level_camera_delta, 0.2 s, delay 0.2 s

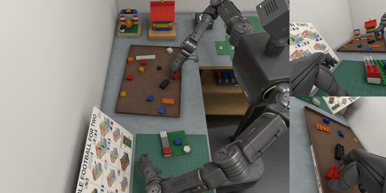R 137 1069 974, 0 100 0, -85 0 -52, 18, tips 13 17 104, 12 60 106, 5 36 62, -9 33 55, -18 32 50. L -9 1027 409, 20 81 55, 66 30 -69, 81, tips 13 10 103, 18 -89 104, 3 -90 105, -11 -90 102, -24 -88 86. Base. Camera 1093, -4 79 61, 100 5 0

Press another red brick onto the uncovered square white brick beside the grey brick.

R488465451500504500482t502522493i503477492m501500498r500501497l500500498 L500500500t500500500i500500500 B500500500
